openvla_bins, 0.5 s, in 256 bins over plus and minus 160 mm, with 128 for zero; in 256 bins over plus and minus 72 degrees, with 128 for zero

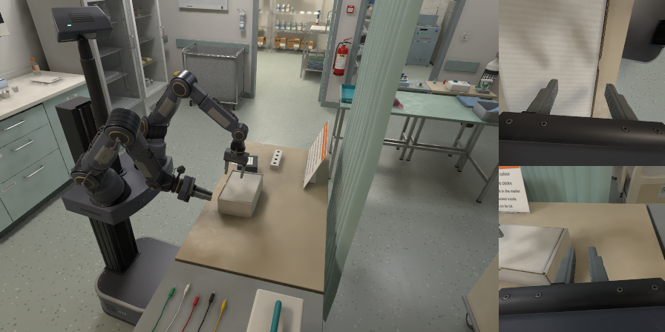R -168 124 1238, 92 34 21, -1 55 -84, 18. L -74 37 1444, -15 84 52, -96 -25 13, 68. Base. Camera 1771, 3 -84 -55

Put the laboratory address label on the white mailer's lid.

128 127 129 128 128 128 42 120 67 184 88 147 99 121 128 128 128
